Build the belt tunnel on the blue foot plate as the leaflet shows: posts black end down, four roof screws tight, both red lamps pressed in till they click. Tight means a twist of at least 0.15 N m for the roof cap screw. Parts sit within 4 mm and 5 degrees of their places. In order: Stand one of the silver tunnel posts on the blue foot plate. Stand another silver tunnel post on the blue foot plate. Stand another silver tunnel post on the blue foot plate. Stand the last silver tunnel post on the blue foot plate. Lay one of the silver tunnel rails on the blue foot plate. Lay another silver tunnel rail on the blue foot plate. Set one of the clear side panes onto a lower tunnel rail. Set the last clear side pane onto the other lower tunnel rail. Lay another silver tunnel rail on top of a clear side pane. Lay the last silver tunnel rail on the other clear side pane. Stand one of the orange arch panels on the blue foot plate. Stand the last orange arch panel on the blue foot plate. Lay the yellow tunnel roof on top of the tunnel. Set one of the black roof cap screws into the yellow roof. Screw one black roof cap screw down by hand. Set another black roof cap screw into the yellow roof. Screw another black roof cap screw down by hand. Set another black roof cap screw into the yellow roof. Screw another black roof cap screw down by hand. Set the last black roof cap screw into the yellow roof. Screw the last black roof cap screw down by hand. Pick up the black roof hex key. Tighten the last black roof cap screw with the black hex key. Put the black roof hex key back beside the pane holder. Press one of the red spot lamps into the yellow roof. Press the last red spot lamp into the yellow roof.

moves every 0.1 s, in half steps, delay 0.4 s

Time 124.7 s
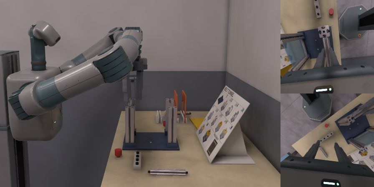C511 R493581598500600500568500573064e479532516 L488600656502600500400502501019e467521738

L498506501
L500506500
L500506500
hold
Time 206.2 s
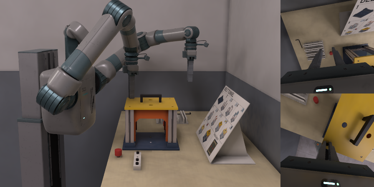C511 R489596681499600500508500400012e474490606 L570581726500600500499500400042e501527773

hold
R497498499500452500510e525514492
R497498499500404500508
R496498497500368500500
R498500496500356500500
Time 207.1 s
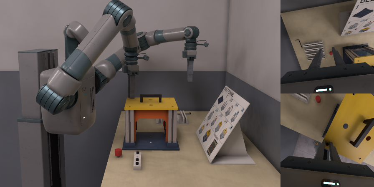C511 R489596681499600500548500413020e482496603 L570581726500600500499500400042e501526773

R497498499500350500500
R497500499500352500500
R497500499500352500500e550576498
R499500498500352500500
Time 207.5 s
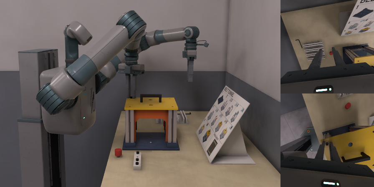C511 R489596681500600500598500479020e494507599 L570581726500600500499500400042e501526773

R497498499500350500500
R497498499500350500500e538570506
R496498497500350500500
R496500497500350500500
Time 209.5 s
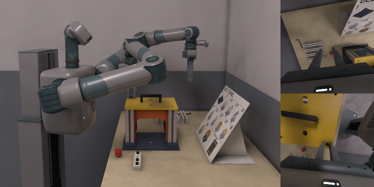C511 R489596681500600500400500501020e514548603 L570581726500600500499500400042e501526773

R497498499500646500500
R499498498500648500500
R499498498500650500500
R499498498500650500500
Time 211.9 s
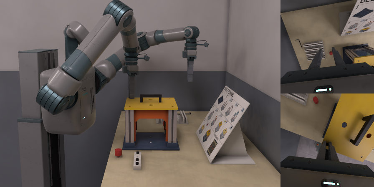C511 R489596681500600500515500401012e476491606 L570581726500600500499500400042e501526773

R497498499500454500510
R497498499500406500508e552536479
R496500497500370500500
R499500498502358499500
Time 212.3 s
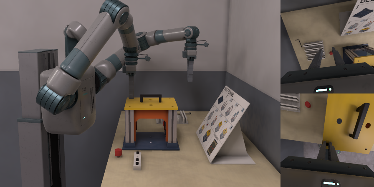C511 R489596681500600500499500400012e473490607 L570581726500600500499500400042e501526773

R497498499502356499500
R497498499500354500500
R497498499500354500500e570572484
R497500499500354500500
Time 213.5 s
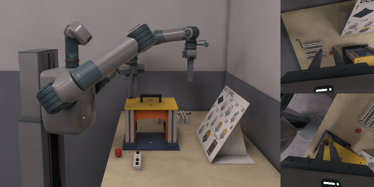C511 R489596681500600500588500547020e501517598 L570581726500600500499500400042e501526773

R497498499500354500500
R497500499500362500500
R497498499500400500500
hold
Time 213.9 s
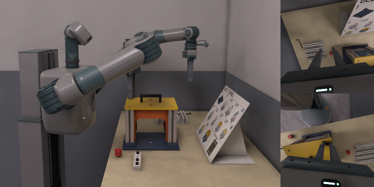C511 R489596681500600500524500597020e507528598 L570581726500600500499500400042e501527773

hold
hold
hold
hold
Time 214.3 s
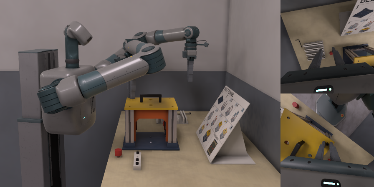C511 R489596681500600500450500587020e512538600 L570581726500600500499500400042e501527773

R499500498500544500480e493478495
R497500499500590500500
R496498497499626498500
R496498497499638498500
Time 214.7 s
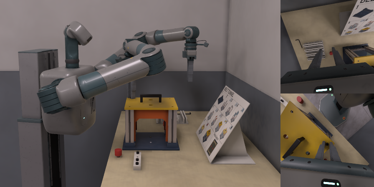C511 R489596681500600500442500582020e512539601 L570581726500600500499500400042e501527773

R497498499500640500500
R497498499500642500500e472440493
R497498499500642500500
R497498499500642500500
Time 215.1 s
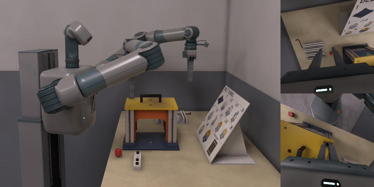C511 R489596681500600500497500600012e509532599 L570581726500600500499500400042e501527773

R499498498500642500500e460436499
R499500498500644500500
R499500498500644500500
R499500498499640498500
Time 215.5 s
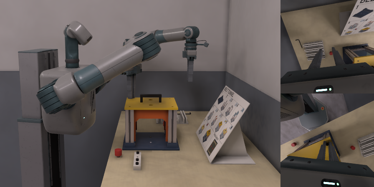C511 R489596681500600500570500571012e504521598 L570581726500600500499500400042e501526773

R499500498499620498500
R499500498499600498500e459452511
R499500498500584500500
R499500498500574500500
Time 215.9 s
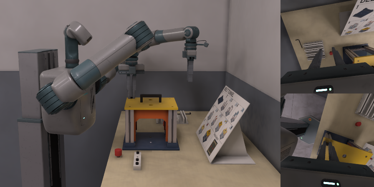C511 R489596681499600500600501498012e496510599 L570581726500600500499500400042e501527773

R498500496500558500500
R498500496499542498500
R498500496499532498500
R498500496499526498500
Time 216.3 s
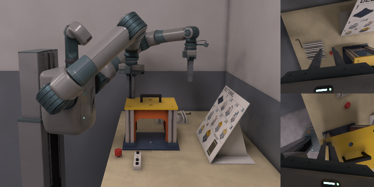C511 R489596681499600500588500452012e491504600 L570581726500600500499500400042e501527773

R498500496500524500500
R498500496500524500500
R498500496500524500500
R498500496500524500500
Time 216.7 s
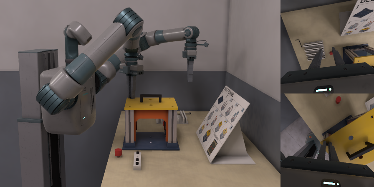C511 R489596681500600500571500430012e487500601 L570581726500600500499500400042e501527773

R496500497500524500500
R496500497500526500500
R497498499500498500500
hold
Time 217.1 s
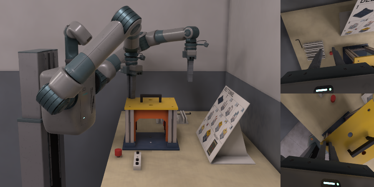C511 R489596681500600500561501421012e485498601 L570581726500600500499500400042e501527773

hold
hold
hold
R497498499500498500514
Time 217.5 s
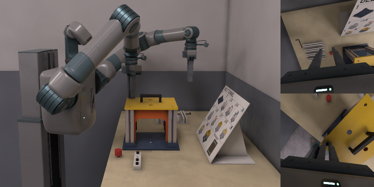C511 R489596681500600500558500418012e484498602 L570581726500600500499500400042e501527773

hold
hold
hold
hold
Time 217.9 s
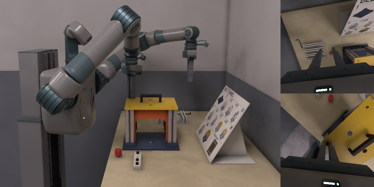C511 R489596681500600500559501420013e485498602 L570581726500600500499500400042e501527773

R498488496
R498472496
R499444494502496499500
R498422487502490499500
R501416462500466500500
R505426433499438498500
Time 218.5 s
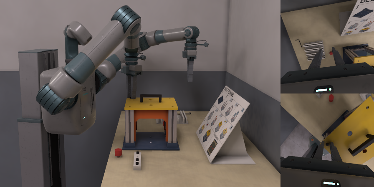C511 R489596681499600500560500420026e485498602 L570581726500600500499500400042e501527773

R509454404500410500500
R513482385500392500500e551550380
R514506373500382500500
R514516369499378498500
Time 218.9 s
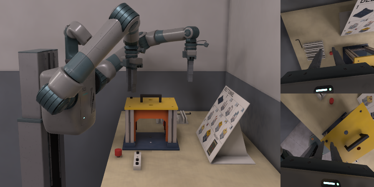C511 R489585679500600501565501424026e483496597 L570581726500600500499500400042e501527773

R514522369499376498500
R514524369497376499500e542594375
R514526369497376499500e532598378
R513526370497376499500e522600380
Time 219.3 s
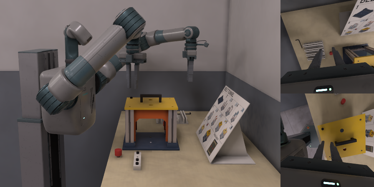C511 R491580662500600501595501470026e490502577 L570581725500600500499500400042e501527773

R513526370497376499500e515608379
R513530370497376499500e506612384
R513548371497380499500e499620387
R512570379497386499500e493628394
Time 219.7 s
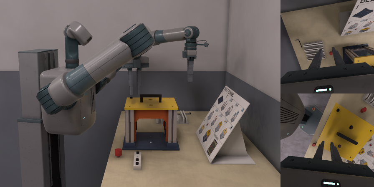C511 R494584641500600501592499540026e498517555 L570581726500600500499500400042e501527773

R509600404497410499500e495630416
R505626433498436501500e499628443
R502646463498464501500e505624464
R498654483
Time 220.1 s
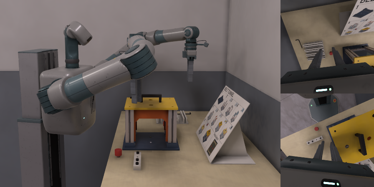C511 R497591617501600501537499593026e499541531 L570581726500600500499500400042e501527774

R497646493
R496632497
R497600499499500498500
R497570499
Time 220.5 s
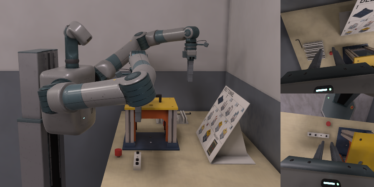C511 R499608607500600501503499600026e498556523 L570581726500600500499500400042e501527774

R498538501
hold
hold
R497500499
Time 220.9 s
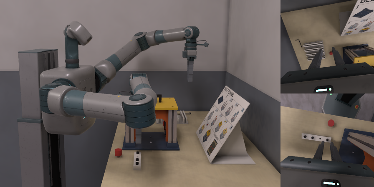C511 R499632606500600500500500600026e500576522 L570581726500600500499500400042e501527774

hold
hold
R496504500
R495510498
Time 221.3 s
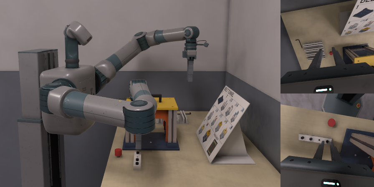C511 R499636606500600500500500600026e500578522 L570581726500600500499500400042e501527774

R493522499
R493530499
R496530500
R496526500
hold
R497506499
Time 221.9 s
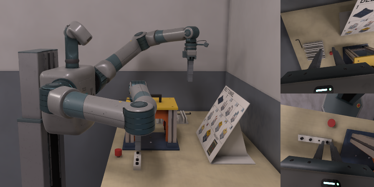C511 R498638606500600500500500600026e499580522 L570581726500600500499500400042e501527773

hold
R497500499500500500474
hold
hold
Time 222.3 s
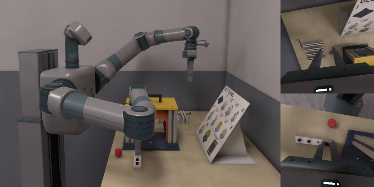C511 R498642606500600500500500600026e499583522 L570581726500600500499500400042e501527773

R499498498
hold
hold
hold
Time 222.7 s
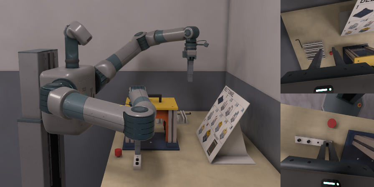C511 R498643606500600500500500600012e499583522 L570581726500600500499500400042e501527773

R497484499
R497466499e501470497
R497430499e502442499 Le505498496
R497396499
R496364502500496500500
R495342507500492500500
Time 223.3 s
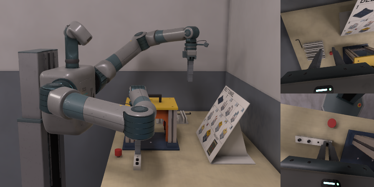C511 R498641606500600500500500600012e499582522 L570581726500600500499500400042e501527773

R493332517500482500500e501380524
R487330528501472502500e499376536
R480338550501450502500e499364554
R472352571500426500500e506372577
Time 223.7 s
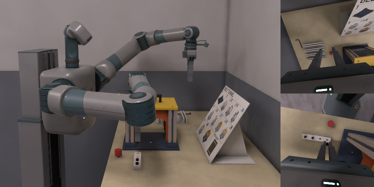C511 R498621607501600500499500600012e500566523 L570581726500600500499500400042e501527773

R464388595500402500500e517392600
R460428610500386500500e534434621
R462470609500388500500e546478622
R466500596500402500500e541496604
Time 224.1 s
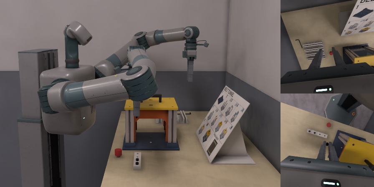C511 R496594614500600501474499597012e500544531 L570581726500600500499500400042e501526773

R477522562502434499500e522496565
R485530534502464499500e510500531
R492524511e503504507
hold
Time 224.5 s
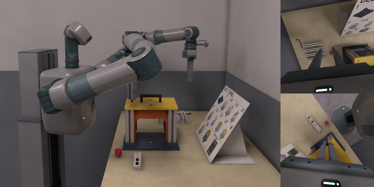C511 R490586631500600500423500564012e506536550 L570581726500600500499500400042e501527773

hold
hold
hold
hold
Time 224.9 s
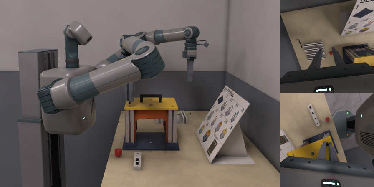C511 R488590636500600500414500551012e507535554 L570581725500600500499500400042e501527773

R497500499
R498506501
R498510501
R498514501
R497514499
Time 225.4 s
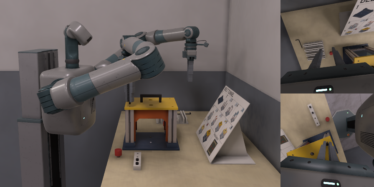C511 R488590636500600500414500551012e507535554 L570581726500600500499500400042e501527773

R496512497
R496510497
R497506499
R497504499
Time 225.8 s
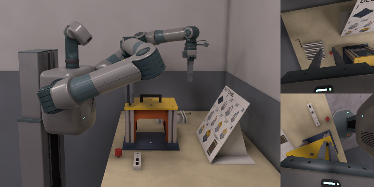C511 R488592636500600500414500551012e508537555 L570581726500600500499500400042e501527773

R497502499500498500500
hold
R498500496
R499500498500500500500
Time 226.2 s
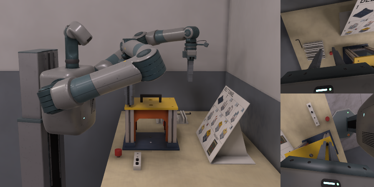C511 R488594636500600500414500551012e508538555 L570581726500600500499500400042e501527773

hold
R498502501
R497502499
R497502499
hold
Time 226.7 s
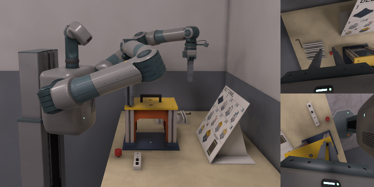C511 R488594636500600500414500550012e508538555 L570581726500600500499500400042e501527773

R497502499
hold
hold
R497502499500546500500e489478492
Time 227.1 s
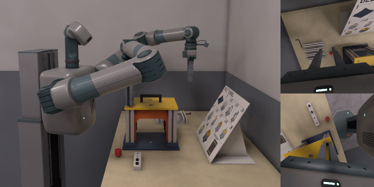C511 R488595636500600500414500550011e508538555 L570581726500600500499500400042e501527773

R497502499500594500500
R499502498500630500500e468436484
R499502498500644500500
R499502498500648500500e460430490
R499502498500648500500
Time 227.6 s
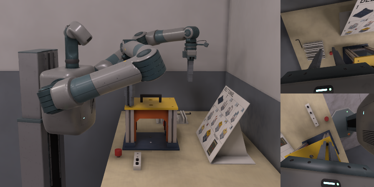C511 R488595636500600500426500567011e507535554 L570581726500600500499500400042e501527773

R499502498500648500500e454428496
R499502498500648500500
R499502498500648500500e449424505
R499502498500648500500
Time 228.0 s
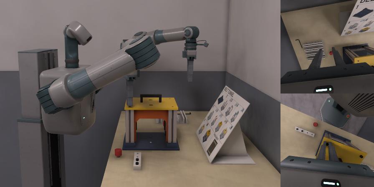C511 R488595636500600500499500600011e501523553 L570581726500600500499500400042e501527773

R499502498499648498500e443424514
R499502498499648498500
R499502498499648498500e435424527
R499502498500648500500
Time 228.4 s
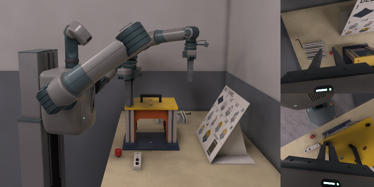C511 R488595636499600500574500567011e492511553 L570581726500600500499500400042e501526773

R498502496500648500500e430424538
R498502496500648500500
R498502496497648499500
R499502498497646499500e419432561
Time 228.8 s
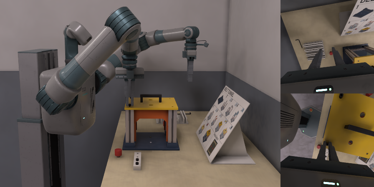C511 R488595636499600500599501489012e482499556 L570581726500600500499500400042e501527773

R499502498497646499500
R497502499497648499500
R496502497499648498500
R498502496499648498500e416450587
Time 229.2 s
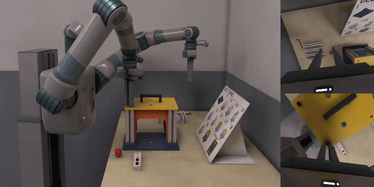C511 R488595636499600500558501419012e470487564 L570581726500600500499500400042e501526773

R497502499499646498500
R499502498497640499500
R499500498497600499500
R499500498500556500500
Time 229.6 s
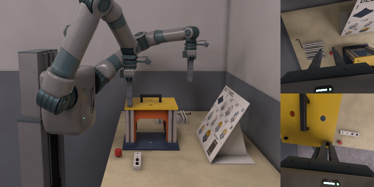C511 R488595636499600501478501402012e455477575 L570581726500600500499500400042e501527773

hold
hold
hold
hold
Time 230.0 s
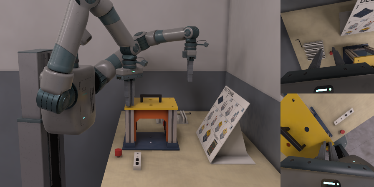C511 R488595636500600500425500434012e445473587 L570581726500600500499500400042e501526773

R497498499500500500500
hold
hold
hold
R496500497500452500510e561522442
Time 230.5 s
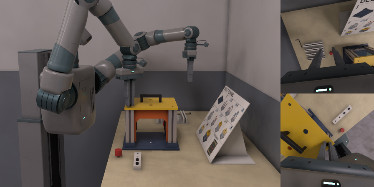C511 R488595636499600501422500437012e445473587 L570581726500600500499500400042e501526773

R497500499499406498508e595540407
R499500498500370500500
R501500497502358499500
R499498498502354499500
R497498499502352499500
R497498499502350499500e589570440
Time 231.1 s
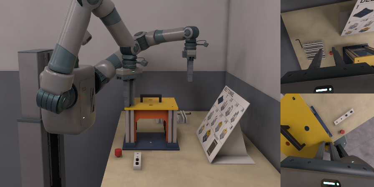C511 R488595636499600500445499416020e456477576 L570581726500600500499500400042e501526773

R499500498500350500500
R499500498500350500500
R497500499500352500500e578580460
R497498499502352499500
